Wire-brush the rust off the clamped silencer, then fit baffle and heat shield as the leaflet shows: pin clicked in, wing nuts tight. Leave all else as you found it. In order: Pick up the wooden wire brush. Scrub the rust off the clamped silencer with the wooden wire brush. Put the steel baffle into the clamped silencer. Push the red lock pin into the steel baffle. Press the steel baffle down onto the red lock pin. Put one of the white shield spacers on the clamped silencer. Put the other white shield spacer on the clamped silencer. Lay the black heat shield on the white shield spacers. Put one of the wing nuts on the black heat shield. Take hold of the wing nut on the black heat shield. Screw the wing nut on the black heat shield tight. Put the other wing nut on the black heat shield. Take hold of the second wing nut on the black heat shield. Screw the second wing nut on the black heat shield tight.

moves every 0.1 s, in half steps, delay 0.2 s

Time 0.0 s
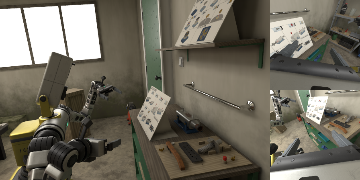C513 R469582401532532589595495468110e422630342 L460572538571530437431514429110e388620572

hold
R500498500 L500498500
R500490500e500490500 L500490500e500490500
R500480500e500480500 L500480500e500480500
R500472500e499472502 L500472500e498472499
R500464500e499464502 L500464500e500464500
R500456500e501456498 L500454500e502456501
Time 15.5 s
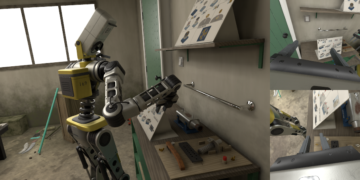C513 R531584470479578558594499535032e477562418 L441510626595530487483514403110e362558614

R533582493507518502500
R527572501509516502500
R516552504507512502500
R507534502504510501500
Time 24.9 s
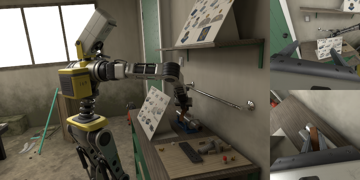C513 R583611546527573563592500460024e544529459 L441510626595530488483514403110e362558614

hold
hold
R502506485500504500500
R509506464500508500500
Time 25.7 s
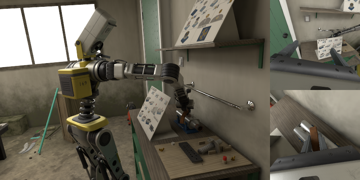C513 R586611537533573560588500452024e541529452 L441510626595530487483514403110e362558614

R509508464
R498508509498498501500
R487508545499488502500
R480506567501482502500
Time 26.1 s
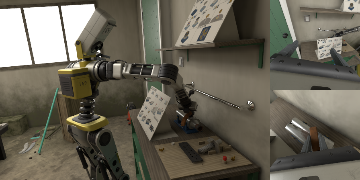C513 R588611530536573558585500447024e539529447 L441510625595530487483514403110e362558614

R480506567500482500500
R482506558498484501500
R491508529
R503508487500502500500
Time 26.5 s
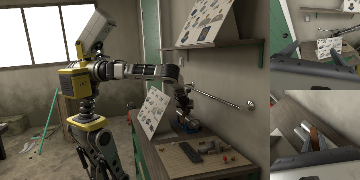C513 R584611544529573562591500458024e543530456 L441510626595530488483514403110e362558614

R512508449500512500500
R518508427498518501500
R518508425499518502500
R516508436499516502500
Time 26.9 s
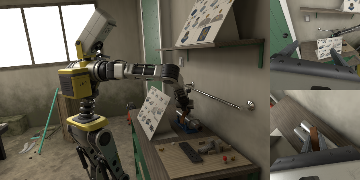C513 R586611539532572561589500454024e542530454 L441510626595530488483514403110e362558614

hold
R498508507498498501500
R487508545498488501500
R480508567498482501500
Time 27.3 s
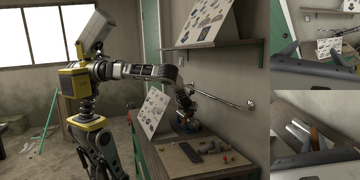C513 R588611530536573558585500447024e539529447 L441510626595530487483514403110e362558614

R480508567498482501500
R481508561498484501500
R489508530
R502508485498502501500
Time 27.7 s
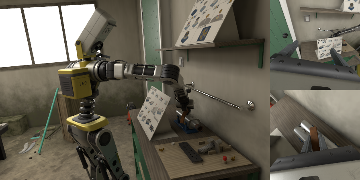C513 R585611542530573562590500457024e542531454 L441510626595530488483514403110e362558614

R514508449498512501500
R518508427498518501500
R518508427498518501500
R516508436498516501500
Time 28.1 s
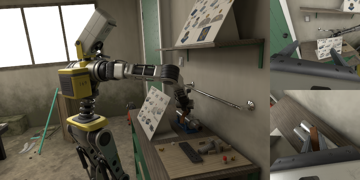C513 R586611537533573560588500452024e541530451 L441510626595530488483514403110e362558614

R510508466
R498508509498496501500
R487508545498488501500
R480508567500482500500
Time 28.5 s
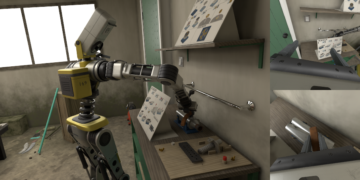C513 R588611530536573558585500447024e539530447 L441510625595530487483514403110e362558614

R480508567500482500500
R483506560498484501500
R492506531
R503508487498504501500
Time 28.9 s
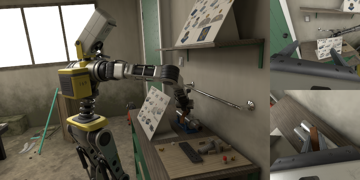C513 R584611544529573562591500458024e543531455 L441510626595530488483514403110e362558614

R513508447501512502500
R518508427498518501500
R520508427498518501500
R516508436498516501500
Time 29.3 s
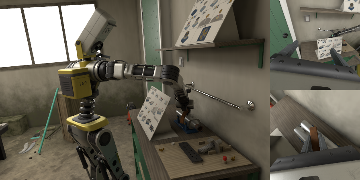C513 R586611537533573560588500452024e541531451 L441510626595530488483514403110e362558614

R509508464
R496508509498498501500
R487508545498488501500
R480508567500482500500
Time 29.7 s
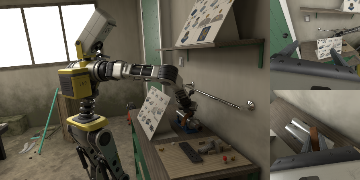C513 R588611530536573558585500447024e539530447 L441510625595530488483514403110e362558614

R480506567500482500500
R483506560499484502500
R494506531
R504508484500502500500
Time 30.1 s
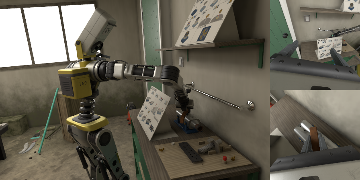C513 R584611544529573562591500458024e542532455 L441510626595530488483514403110e362558614

R511508447498512501500
R516508428498518501500
R518508427498518501500
R516508436498516501500
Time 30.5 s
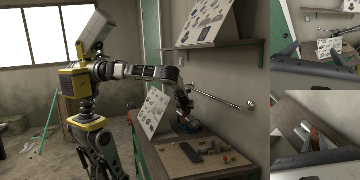C513 R586611537533573560588500452024e540531450 L441510626595530488483514403110e362558614

R513508453499512502500
hold
R502508491498502501500
hold
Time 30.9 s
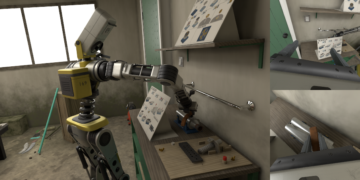C513 R588611528537573558584501445024e538530445 L441510626595530488483514403110e362558614

hold
hold
R500490494
R500470494
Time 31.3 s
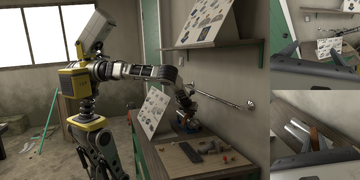C513 R588611528538573557584500445024e538530445 L441510626595530487483514403110e362558614

R500448500
R497438497497500503500
R493426481491500506500
R487416464487498507500
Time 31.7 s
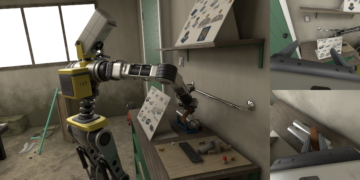C513 R588602527537574556583500445024e536527441 L441510626595530487483514403110e362558614

R476418446488498509500
R470428431488496509500
R464444416489494507500e442490437
R460460409491494506500
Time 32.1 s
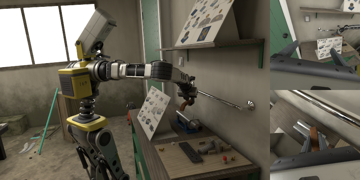C513 R584585516532581550584500446024e527523430 L441510626595530487483514403110e362558614

R454480404495492505500
R452498403497488503500
R450516405498486501500e417498451
R448528410500484500500e414506456
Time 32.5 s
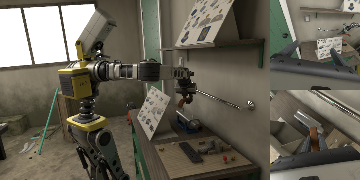C513 R574580496526584548588501452024e511521418 L441510626595530487482514403110e362558614

R446542419504480499500e418514464
R445552425506478498500e427520476
R445562434507476496500e433532482
R444570442507472496500
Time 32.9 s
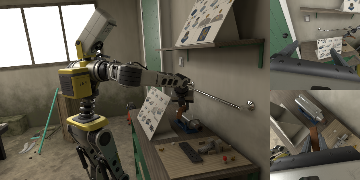C513 R562588478520582554593501464024e494524410 L441510626595530488483514403110e362558614

R442576453508470498500
R442582461508468498500
R443588473510466497500e481556505
R448590483510464499500e494560510
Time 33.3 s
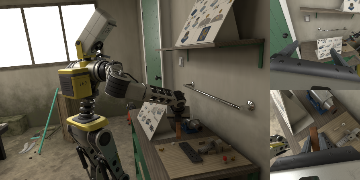C513 R550604467509578562599501485024e484533408 L441510626595530487483514403110e362558614

R456584491508466500500e512554513
R468576498506470500500e521546515
R482556501504478499500
R492536500502486499500
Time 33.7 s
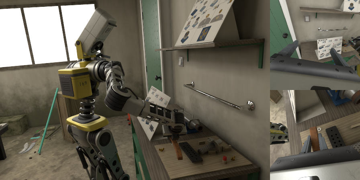C513 R541621465495573568600501507024e483543410 L441510626595530487483514403110e362558614

R496518499
hold
hold
hold
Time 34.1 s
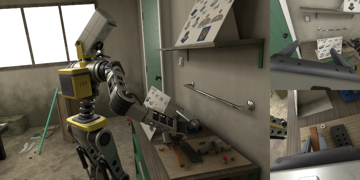C513 R539628465489572568599500515024e487548413 L441510626595530488483514403110e362558614

hold
R501508502
R501518502498498499500
R503522503
R502518501
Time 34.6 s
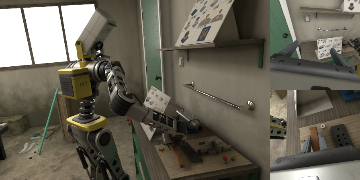C513 R539629466489572568599500516024e488549413 L441510626595530488483514403110e362558614

R501510502
hold
hold
hold
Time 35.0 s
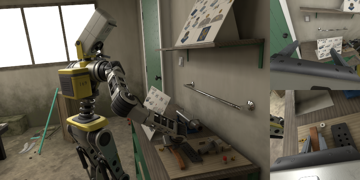C513 R539632466489573568599500516024e489550414 L441510626595530488483514403110e362558614

R500500500500500500510
hold
hold
hold
hold
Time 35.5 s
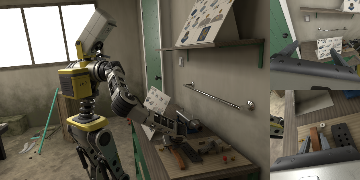C513 R539632466489573568599500516034e489550414 L441510626595530488483514403110e362558614

hold
R499480498
R502460499
R512444505498508499500
R526436512493516498500e486460485
R544438517489526497500
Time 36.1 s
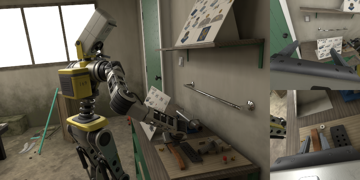C513 R540626466489573567599500516034e488548413 L441510626595530488483514403110e362558614

R561444519487532497508
R567454520489536497500
R564464516491536496500
R558470510491538498500
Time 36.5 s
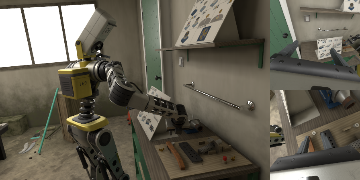C513 R552612470507579561600498492042e490536410 L441510626595530488483514403110e362558614

R555474506493538498500e523468502
R553478505493538498500e524472504
R552480501493538498500e529470507
R551482497493538496500e531466508
